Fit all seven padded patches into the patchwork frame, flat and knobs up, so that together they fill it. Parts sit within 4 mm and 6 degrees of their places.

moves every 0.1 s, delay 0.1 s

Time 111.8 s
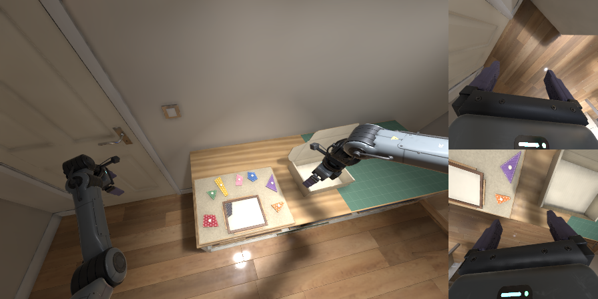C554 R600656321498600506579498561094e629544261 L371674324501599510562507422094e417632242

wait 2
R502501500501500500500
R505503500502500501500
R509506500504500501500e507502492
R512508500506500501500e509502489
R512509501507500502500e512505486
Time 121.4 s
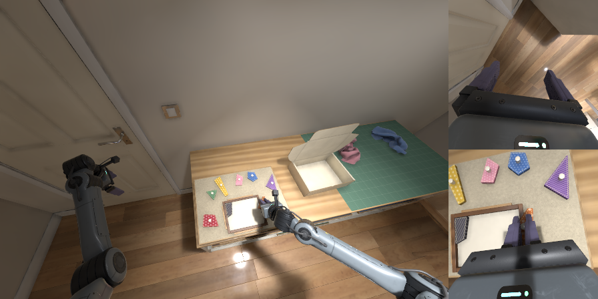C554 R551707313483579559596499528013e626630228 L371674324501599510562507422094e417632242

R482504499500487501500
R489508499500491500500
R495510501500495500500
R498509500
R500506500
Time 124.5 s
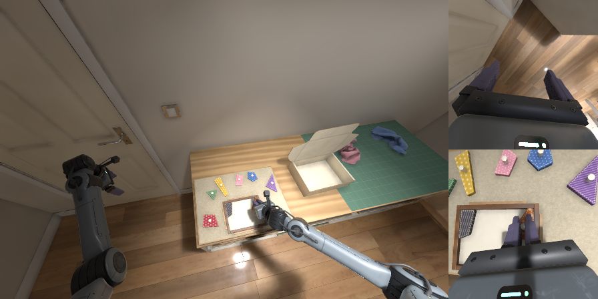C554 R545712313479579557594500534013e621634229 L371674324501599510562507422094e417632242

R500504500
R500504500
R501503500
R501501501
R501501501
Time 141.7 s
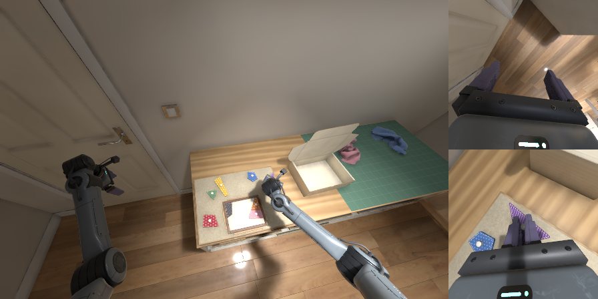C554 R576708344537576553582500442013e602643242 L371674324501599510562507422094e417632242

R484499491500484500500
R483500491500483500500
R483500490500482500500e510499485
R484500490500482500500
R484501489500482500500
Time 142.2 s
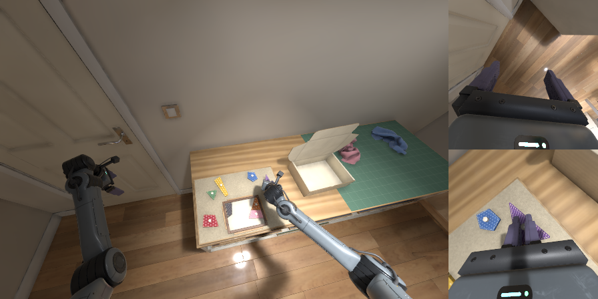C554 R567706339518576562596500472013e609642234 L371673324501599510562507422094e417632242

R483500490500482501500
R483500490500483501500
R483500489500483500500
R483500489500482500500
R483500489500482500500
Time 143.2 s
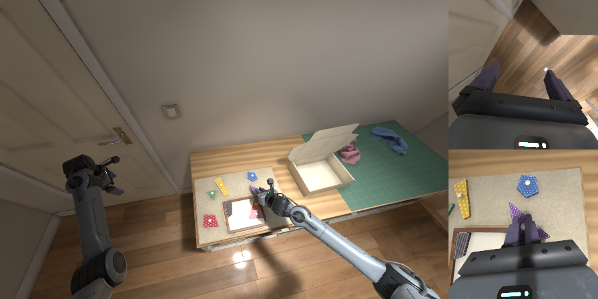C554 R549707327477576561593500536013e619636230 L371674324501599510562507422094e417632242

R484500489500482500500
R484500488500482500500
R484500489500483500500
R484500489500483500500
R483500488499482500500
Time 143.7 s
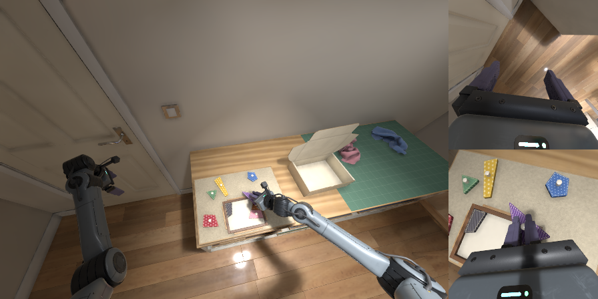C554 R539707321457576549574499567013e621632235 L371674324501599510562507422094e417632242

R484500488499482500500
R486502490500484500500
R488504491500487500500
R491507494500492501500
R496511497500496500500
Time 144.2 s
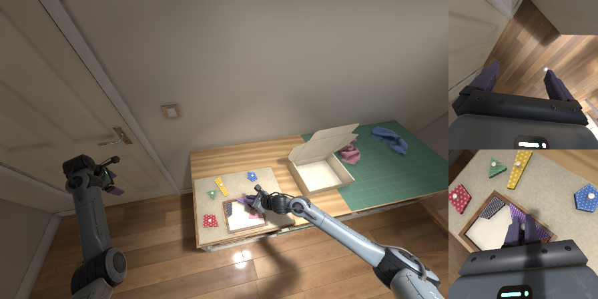C554 R531708315445576534552500586013e619632240 L371674324501599510562507422094e417632242

R499509499500498500500
R500506500
hold
R500501500
hold
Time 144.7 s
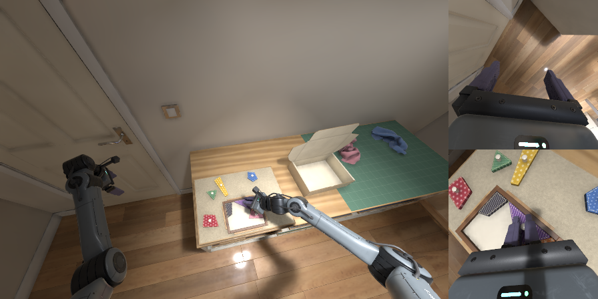C554 R530711315443576532549500587013e618633240 L371674324501599510562507422094e417632242

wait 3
R499501500
R499502500
R500503500
R500503500
R500504500
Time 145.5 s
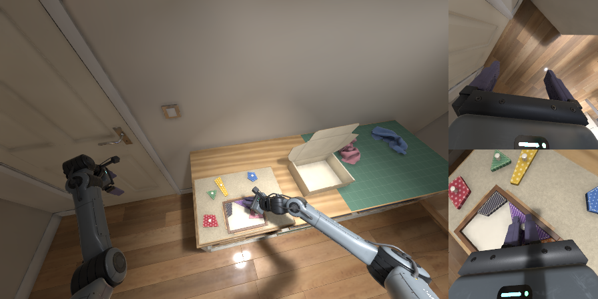C554 R530713315444576532550500587013e617633240 L371674324501599510562507422094e417632242

R500504500
R500503500
R501502501
R501502501
R501501501
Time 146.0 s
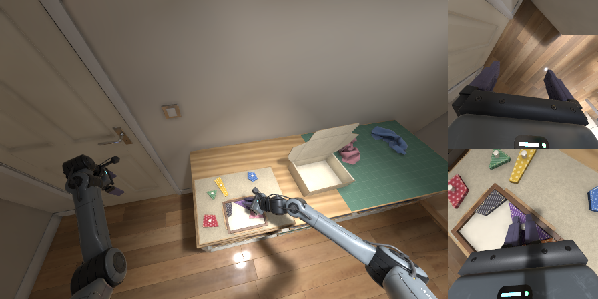C554 R530714315443576532550500587013e617634241 L371674324501599510562507422094e417632242

R501501501
hold
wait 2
R501501500500500500510
hold
hold
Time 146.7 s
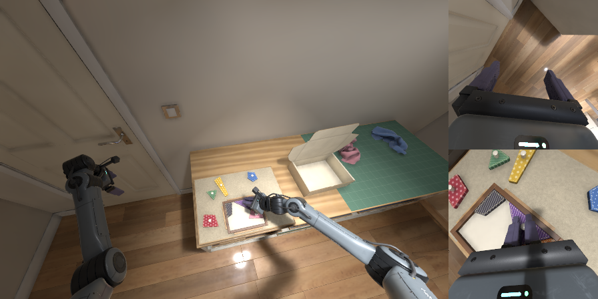C554 R530714315443576532549500587013e617633241 L371674324501599510562507422094e417632242

hold
hold
hold
R499498500
R499495500
R500489500
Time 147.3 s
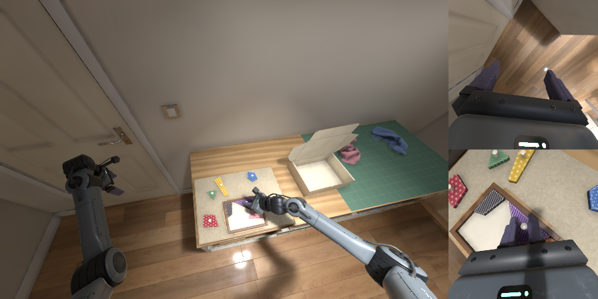C554 R530714315443576532550500587023e617633241 L371674324501599510562507422094e417632242

R499482500500501499500e505497498
R494481500500503500523
R487487501500507500500
R480493502500511500500
R473497502500514501500
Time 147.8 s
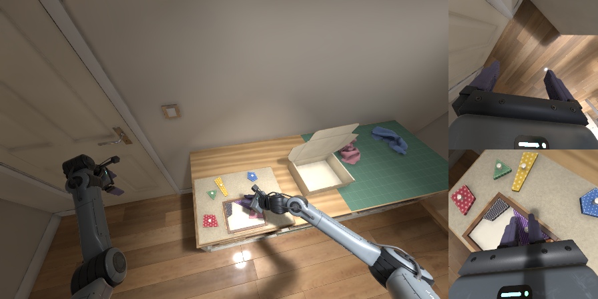C554 R527706316446576537556500583023e616634239 L371674324501599510562507422094e417632242

R469499502500517501500
R469500502500518500500
R469500503501517500500
R469500503501517500500
R469500503501518500500
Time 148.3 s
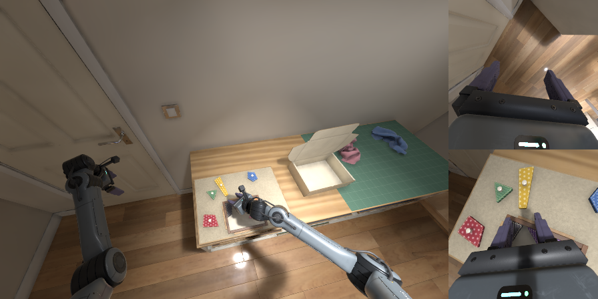C554 R510706317460575552579500561046e601645237 L371674324501599510562507422094e417632242

R469500502501518500500
R469500502500517500500
R469500502500517500500e457508510
R471499502501516499500e457504512
R475500501501514499500
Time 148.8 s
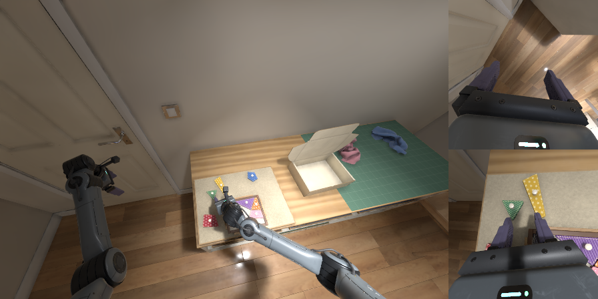C554 R494706319477575561594501535046e584650240 L371674324501599510562507422094e417632242

R482500502501511500500
R490500501501507500500
R496500500
hold
hold
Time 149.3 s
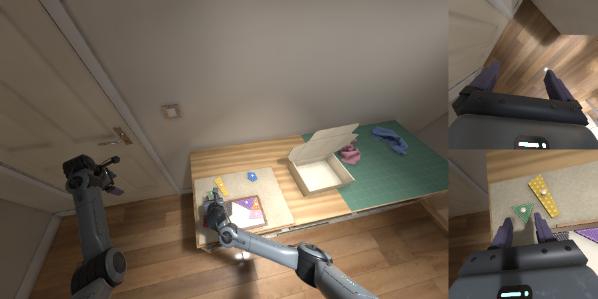C554 R485706319488575565598500518046e570650245 L371674324501599510562507422094e417632242

R500500500
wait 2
R499502503500500500494
R499505508
R497509516
R495514522
R495517521500500500494
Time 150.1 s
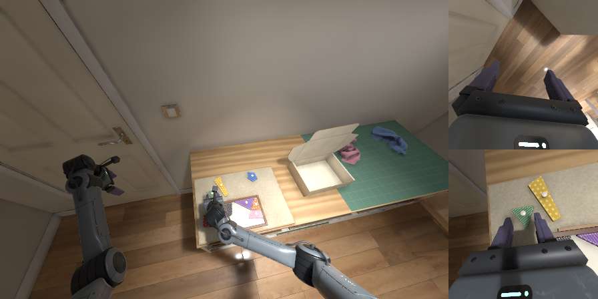C554 R485708323488575565598500518040e568650245 L371674324501599510562507422094e417632242

R497516516
R499511509500500500494
R499506504
R500502501500500500495
R500500500
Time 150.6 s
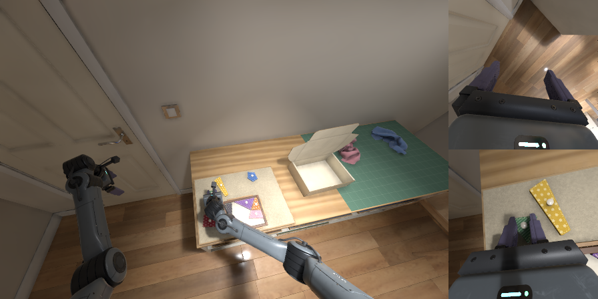C554 R483716330488575565598500518028e561649247 L371674324501599510562507422094e417632242

R500500500500500500494
hold
R500500500500500500494
hold
R500500500500500500496
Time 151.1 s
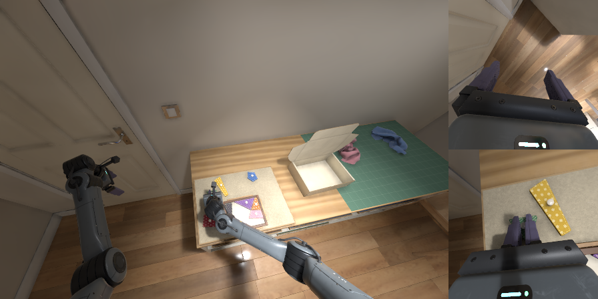C554 R483716330488575565598500518014e561649247 L371674324501599510562507422094e417632242

hold
R500499500500500500496
R500497500500500500504
R500493500
R501485500500499500500
R502480499500498500500
R504484498500495500500e514502496
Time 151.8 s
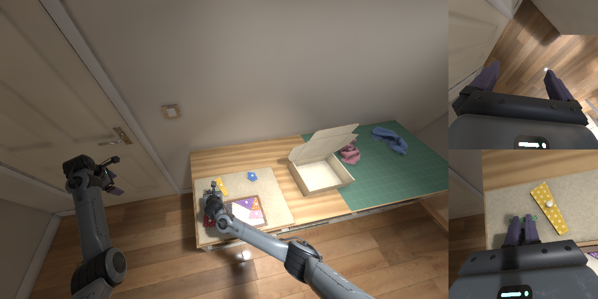C554 R483712330488575565598500519013e563649248 L371674324501599510562507422094e417632242

R507490496500492500500
R510496493500488500500
R513499492500484500500
R513500491499483500500
R513500491499483501500
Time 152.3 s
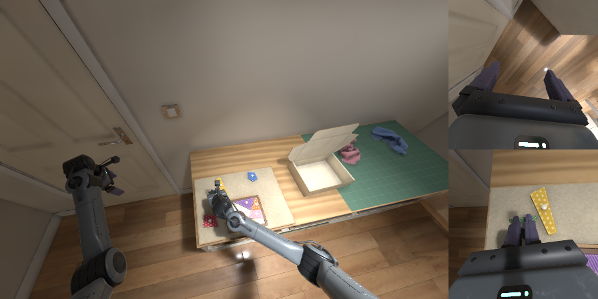C554 R489707327474575561592499540013e578650243 L371674324501599510562507422094e417632242

R513500492500482501500
R514501491500482500500e524497494
R514500491500483500500
R513500490500483500500
R514500491500483500500
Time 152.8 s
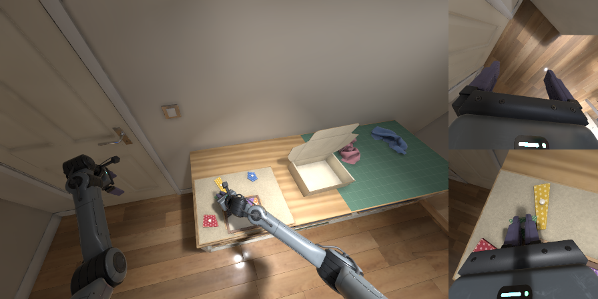C554 R495707322457575551576500565013e589648241 L371674324501599510562507422094e417632242

R514500492499483500500
R514500492499482500500
R514500491500482500500
R514500490500483500500
R514501490499483500500
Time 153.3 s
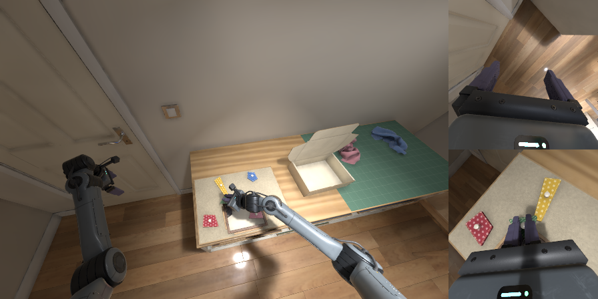C554 R503707317443575534550499586013e600643244 L371674324501599510562507422094e417632242

R514501490499483500500
R514500491500483500500e508491509
R514500490500482500500e506492509
R514500491500483500500
R513502492499485500500
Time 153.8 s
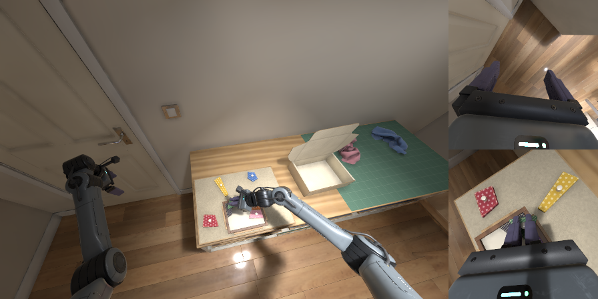C554 R511707311435575511516499599013e606636250 L371674324501599510562507422094e417632242

R511504493499487500500
R507508495500492500500
R503511497500496500500
R500510499
R500506501
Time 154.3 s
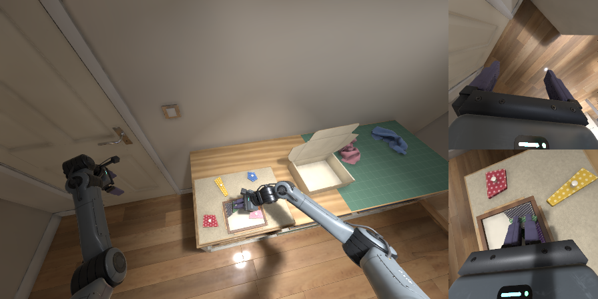C554 R516711308434575499499500600013e605634253 L371674324501599510562507422094e417632242

hold
hold
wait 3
R500500499
R499501499
R499502500
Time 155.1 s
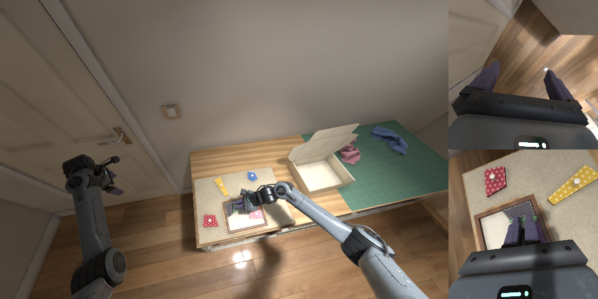C554 R516711308434575500500500600013e605634253 L371674324501599510562507422094e417632242

R500502500
R500503500
R500504500
R499504500
R500503500
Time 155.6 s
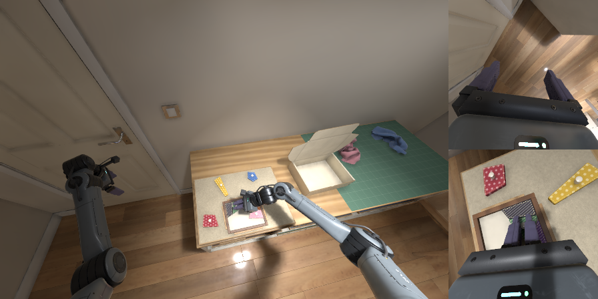C554 R515713308434575500500500600013e604635253 L371674324501599510562507422094e417632242

R500502500
R500502501
R499502502
hold
hold
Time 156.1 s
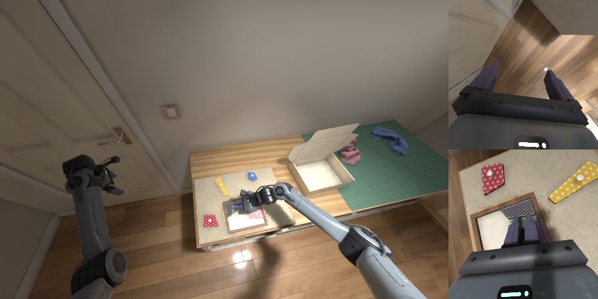C554 R515714308434575500499500600013e604635254 L371674324501599510562507422094e417632242

R499501500500500500510
hold
hold
hold
R500499500
R501496500
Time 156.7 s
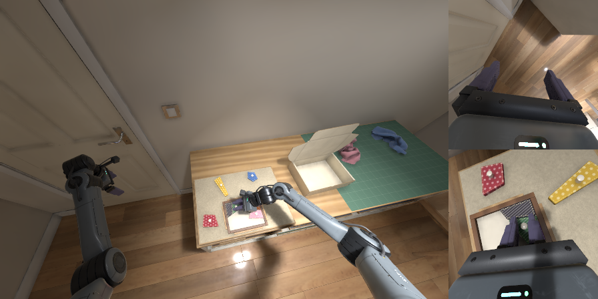C554 R515715308434575499499500600023e603635254 L371674324501599510562507422094e417632242

R501493500
R501486501
R503480504500501500523
R509483511500503500500
R516490519500504500500
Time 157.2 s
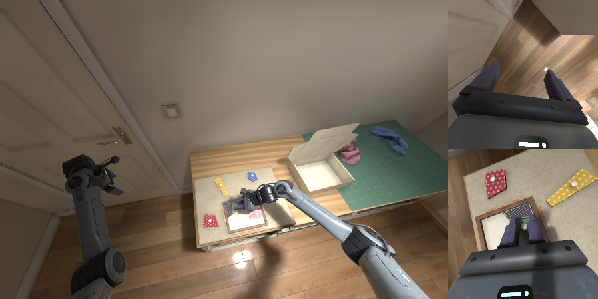C554 R516708310434575501501500600023e607633254 L371674324501599510562507422094e417632243

R524495527500506500500
R530498534500507500500
R532500536500508500500
R531500537500508500500
R532500537500508500500
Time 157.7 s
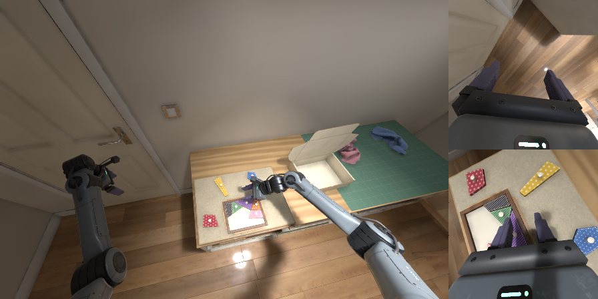C554 R531706326434575509514500599046e609628259 L371674324501599510562507422094e417632242

R532500537500508500500e499487514
R532500536500508500500e499483517
R532500536500508500500e497483518
R529500533501508500500e495485517
R523501527501506500500e492489514
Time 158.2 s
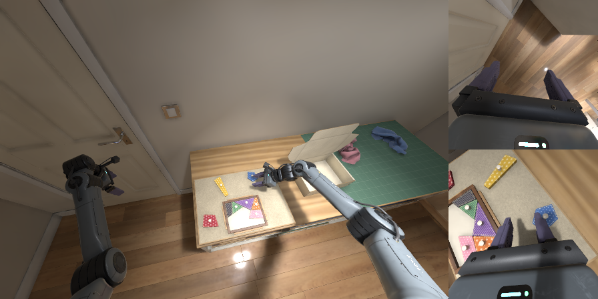C554 R548706344436575518527500596046e608622266 L371674324501599510562507422094e417632242

R515501517500504500500e492494510
R507500509
R503500503
hold
hold
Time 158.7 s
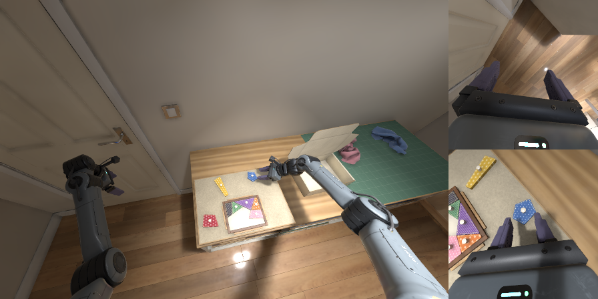C554 R555706353437574522533500594046e604618272 L371674324501599510562507422094e417632242

R497502501500500500494
R492504503
R484510506e485499509
R479516508e476498513
R480517509500501500494e471500513
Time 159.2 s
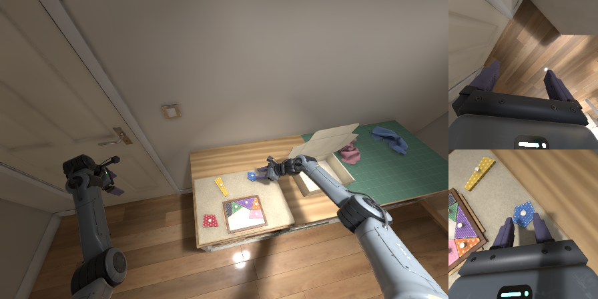C554 R552708354437574522533500594040e600618274 L371674324501599510562507422094e417632242

R485516507e471501510
R492511504500500499494e481501506
R497506502e490500503
R500502501501500500495
hold
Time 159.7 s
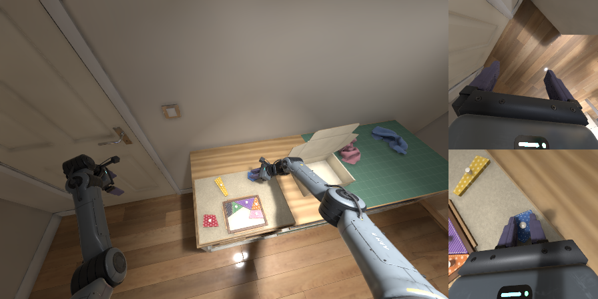C554 R545715357437575522533500594028e588618279 L371674324501599510562507422094e417632242

hold
R500500501500500500494
R500500501
R499500500500500500494
hold
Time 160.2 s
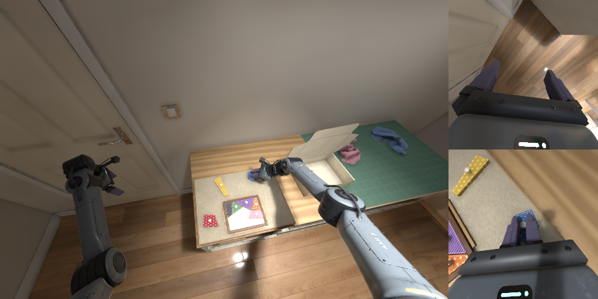C554 R545715357437574522533500594014e588618279 L371674324501599510562507422094e417632242

R500500500500500500496
hold
R500500500500500500496
R500497500500500500504
R500493500
R501485499
R500480498499502500500
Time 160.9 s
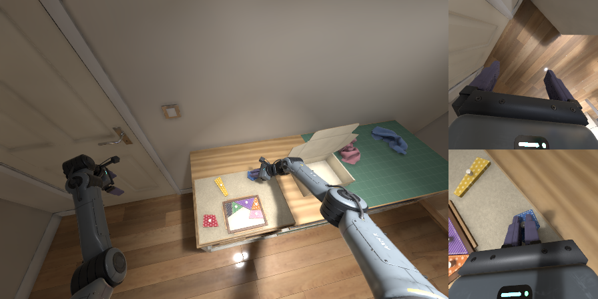C554 R544714357437574522533500594013e590618279 L371674324501599510562507422094e417632242

R499484495499506500500
R497490491500509500500
R496496486500513500500
R495498484500516500500
R494499483501518500500
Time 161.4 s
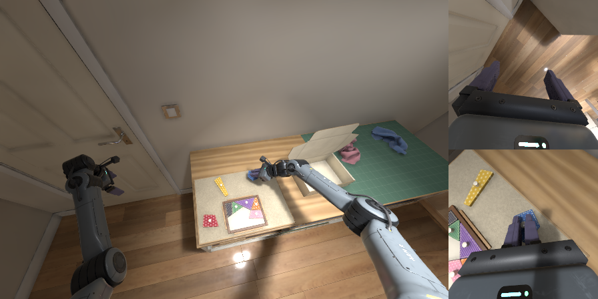C554 R543707352442575532549500587013e609620267 L371674324501599510562507422094e417632242

R494500483501519501500
R495500483500519501500
R495500483500518500500
R495500483500518500500
R495500482500518500500
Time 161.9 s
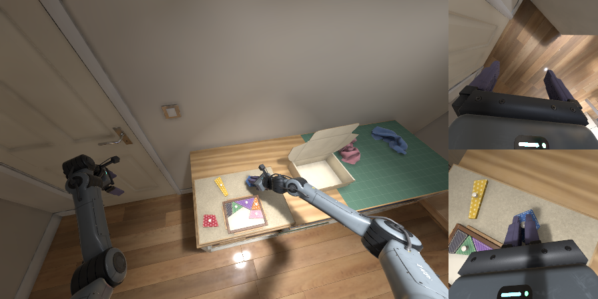C554 R540707344455575549574500567013e616624256 L371674324501599510562507422094e417632243

R495500482500518500500
R495501482500518500500
R494501482500518500500
R494500481500518500500e493515485
R495500482501518500500
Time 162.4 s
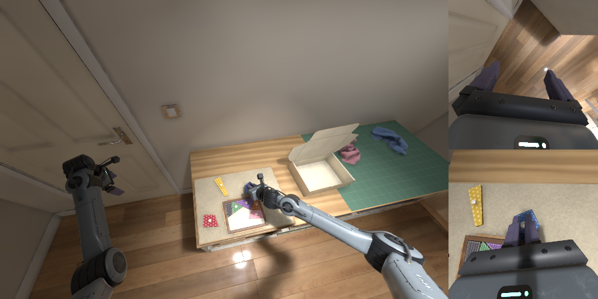C554 R537707334475575561593501538013e616630248 L371674324501599510562507422094e417632242

R495501482501518499500
R496500482500518499500
R495500482500518500500
R495500482500519500500
R495500482500519499500
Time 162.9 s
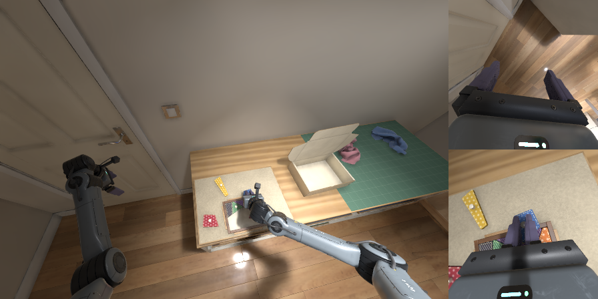C554 R535707323499575566600500500013e608638244 L371674324501599510562507422094e417632242

R495500482500518499500
R496500482501518500500
R496500482500518500500
R495500482500518499500
R495500482500519499500
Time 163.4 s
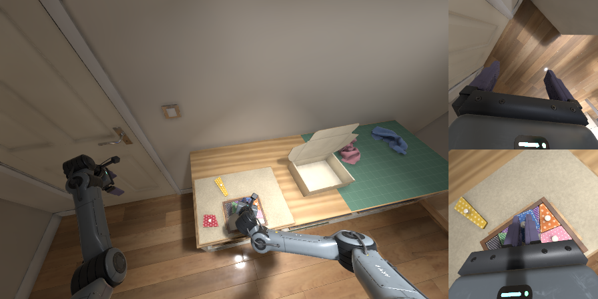C554 R532707313520575563595501469013e598638254 L371674324501599510562507422094e417632242

R496500484500519499500
R496501485500516499500
R496503487500513499500
R498508492500509499500
R499511496500505500500
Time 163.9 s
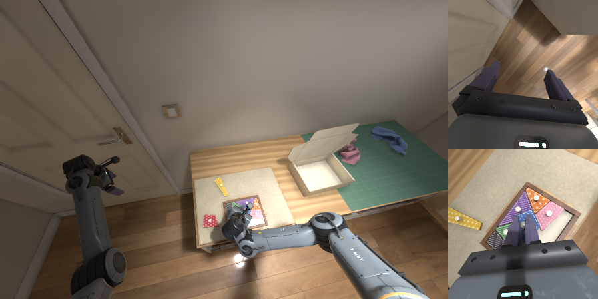C554 R529708303540575553580500440013e582635265 L371674324501599510562507422094e417632242

R500510498
R500506500
hold
hold
hold
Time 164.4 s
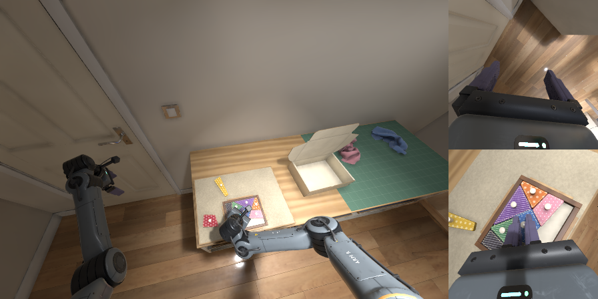C554 R529712302542575552578500437013e581637263 L371674324501599510562507422094e417632242

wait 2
R500500499
R500501499
R500502499
R500503499
R500503500
R500503500
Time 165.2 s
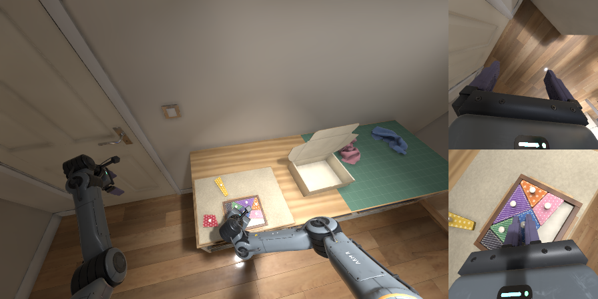C554 R529713302542575552578500438013e581638262 L371674324501599510562507422094e417632242

R499503500
R499504500
R500503500
R501502501
hold
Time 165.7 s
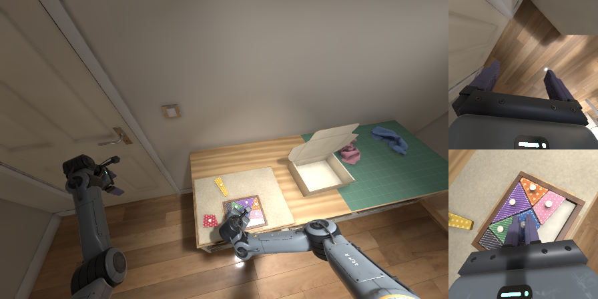C554 R529714302541575552578500438013e580639261 L371674324501599510562507422094e417632242

R501501501
hold
hold
R501501500500500500510
hold
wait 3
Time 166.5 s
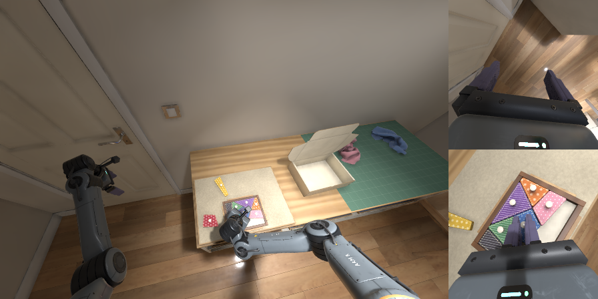C554 R529714302541575552578500438020e581639261 L371674324501599510562507422094e417632242

hold
R500498500
R500495500
R500489501
R498482502
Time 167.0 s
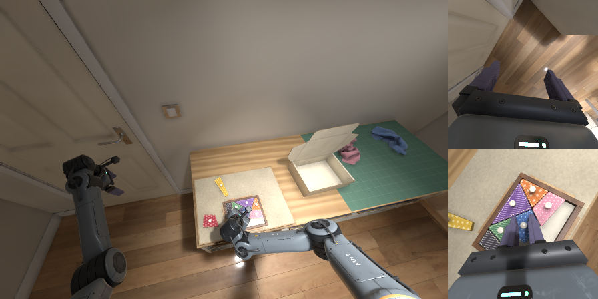C554 R529712302541575552578500438023e581638263 L371674324501599510562507422094e417632242

R493481505500498500523
R487487511500495500500
R478493518500492500500
R470498523500489500500
R466500527500488500500e479514488
